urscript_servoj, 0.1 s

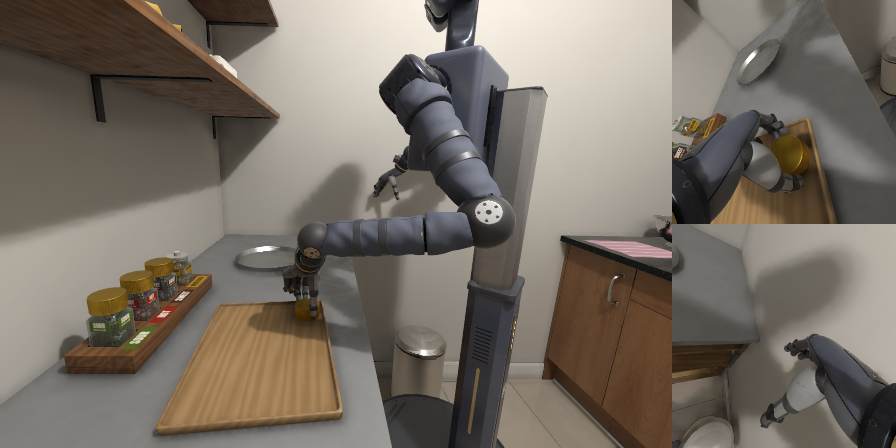R joints 102 85 -129 125 39 -44 63, 442 -359 221, 0 0 -100, 100 0 0, 96, tips 15 -12 123, 21 106 124, 4 106 125, -13 107 122, -28 104 102. L joints -42 12 33 113 63 -61 -63, 230 376 36, 0 0 -100, -88 47 0, 68, tips 16 -5 125, 23 -89 125, 6 -87 125, -10 -40 66, -21 -39 60. Torso joints 882. Base. Camera -249 866 395, 61 -76 -22, -78 -63 2
servoj([1.7869, 1.4905, -2.2571, 2.1815, 0.6839, -0.7690, 1.1004]) # right
rq_move(0) # right
set_thumb([0.015, -0.012, 0.123]) # right
set_index([0.021, 0.106, 0.124]) # right
set_middle([0.004, 0.106, 0.125]) # right
set_ring([-0.013, 0.107, 0.122]) # right
set_little([-0.028, 0.104, 0.102]) # right
servoj([-0.7257, 0.2172, 0.5735, 1.9793, 1.0966, -1.0721, -1.0914]) # left
rq_move(75) # left
set_thumb([0.016, -0.005, 0.125]) # left
set_index([0.023, -0.089, 0.125]) # left
set_middle([0.006, -0.087, 0.125]) # left
set_ring([-0.010, -0.040, 0.066]) # left
set_little([-0.021, -0.039, 0.060]) # left
set_torso([0.882])
set_base([0.000, 0.000, 0.0000])

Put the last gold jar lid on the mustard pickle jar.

servoj([-0.7223, 0.2149, 0.5684, 1.9669, 1.0962, -1.0631, -1.1025]) # left
rq_move(94) # left
set_thumb([0.015, -0.008, 0.125]) # left
set_index([0.023, -0.084, 0.125]) # left
set_middle([0.006, -0.082, 0.125]) # left
set_base([0.000, 0.000, -0.0004])
